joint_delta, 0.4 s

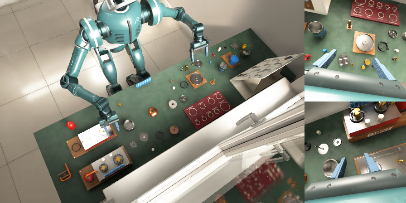R joints 39 47 -28 96 -137 80 28, 582 -356 97, 56 -4 -83, -8 -100 0, 54. L joints -16 56 31 124 -119 82 9, 407 429 124, 57 -5 -82, -8 -100 0, 110. Torso joints 317. Base. Camera 915 -411 1299, -29 28 -92, 52 85 9

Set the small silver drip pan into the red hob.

R615364424331455478452500 L500500500500500500500500 B500500500
